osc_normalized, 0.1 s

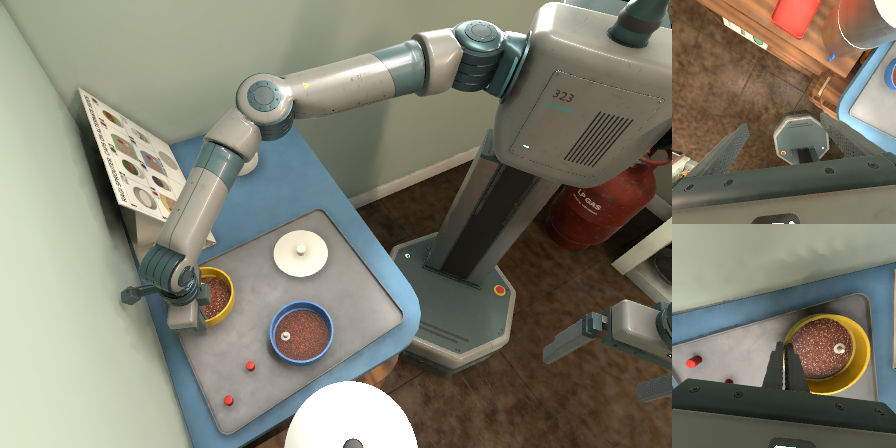R 666 -597 37, 0 0 -100, -85 -52 0, 5. L 560 99 319, 0 0 -100, 0 -100 0, 128. Base. Camera 869 -239 902, -55 -18 -81, -38 92 6

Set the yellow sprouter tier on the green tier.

[-0.018, -0.003, 0.048, 0.000, 0.000, 0.000, 0.99, 0.000, 0.000, 0.000, 0.000, 0.000, 0.000, -1.00, 0.000, 0.000, 0.000]
